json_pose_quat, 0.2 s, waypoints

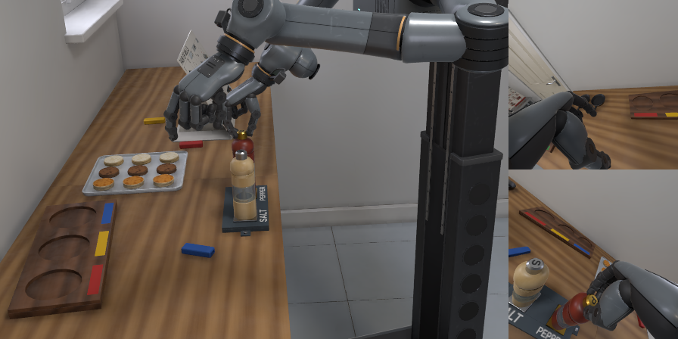R 427 -100 1037, 0 0 -100, 95 -30 0, 17, tips 17 30 123, 25 64 125, 6 63 124, -14 42 56. L 600 338 1222, 7 -19 -98, -91 -42 1, 46, tips 17 -4 124, 27 -88 125, 6 -44 75, -13 -40 66. Base. Camera 751 1391 1610, -21 -89 -41, -97 25 -6
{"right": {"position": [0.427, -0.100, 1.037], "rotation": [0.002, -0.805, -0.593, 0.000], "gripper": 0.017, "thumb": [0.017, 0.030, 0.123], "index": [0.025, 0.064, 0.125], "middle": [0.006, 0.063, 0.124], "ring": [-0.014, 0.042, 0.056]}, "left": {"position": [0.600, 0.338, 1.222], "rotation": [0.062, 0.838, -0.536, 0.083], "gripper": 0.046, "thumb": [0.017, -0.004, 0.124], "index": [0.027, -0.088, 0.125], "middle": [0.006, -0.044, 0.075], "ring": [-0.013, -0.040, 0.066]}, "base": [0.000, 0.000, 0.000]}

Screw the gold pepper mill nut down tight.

{"right": {"rotation": [-0.001, -0.858, -0.513, 0.004], "gripper": 0.002, "thumb": [0.021, 0.055, 0.113], "index": [0.024, 0.048, 0.120], "middle": [0.006, 0.051, 0.119], "ring": [-0.013, 0.042, 0.056]}, "left": {"position": [0.600, 0.337, 1.221], "thumb": [0.017, -0.003, 0.124], "ring": [-0.013, -0.040, 0.067]}}
